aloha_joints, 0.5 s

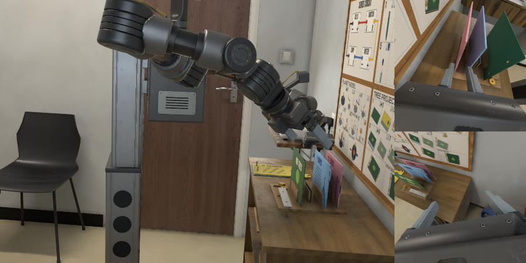R joints 62 124 -71 133 -28 10 -94, 343 -525 315, 70 25 -67, 38 -92 6, 110. L joints 76 22 -101 63 -32 41 -130, 612 38 111, -11 -83 -55, -99 11 4, 28. Torso joints 774. Base. Camera -36 -1546 544, 11 97 -21, 99 -10 5
[1.331, 0.380, -1.759, 1.096, -0.557, 0.709, -2.272, 0.26, 1.091, 2.164, -1.244, 2.315, -0.480, 0.183, -1.637, 1.00, 0.774, 0.000, 0.000, 0.000]

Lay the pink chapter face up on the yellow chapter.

[1.351, 0.348, -1.789, 1.064, -0.556, 0.716, -2.304, 0.26, 1.091, 2.164, -1.245, 2.315, -0.480, 0.184, -1.638, 1.00, 0.774, 0.000, 0.000, 0.000]
